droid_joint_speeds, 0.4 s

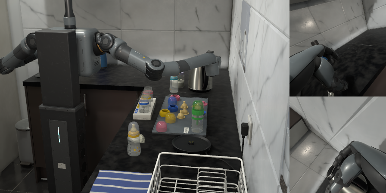R joints -25 61 44 70 145 -49 9, 436 -704 250, 76 65 -1, 65 -76 0, 64, tips 19 -29 114, 24 51 122, 6 51 122, -13 51 118. L joints -5 58 -5 140 46 -50 35, 505 189 195, 24 -38 -89, -91 24 -34, 68, tips 16 -4 123, 27 -88 125, 6 -89 125, -13 -40 67. Torso joints 719. Base. Camera -1731 -927 727, 91 26 -32, 27 -96 -1

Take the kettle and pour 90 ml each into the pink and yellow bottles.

[0.63, -0.07, -0.30, -0.65, -0.47, -0.16, -0.25, 0.33, 0.000, 0.000, 0.000, 0.000, 0.000, 0.000, 0.000, 0.000, 0.000, 0.000, 0.000, 0.000, -0.01, 0.00, 0.01, 0.00, 0.01, 0.00, 0.00, 0.29, 0.000, 0.000, 0.000, 0.000, 0.000, 0.000, 0.000, 0.000, 0.000, 0.000, 0.000, 0.000, 0.000, 0.000, 0.000, 0.000]
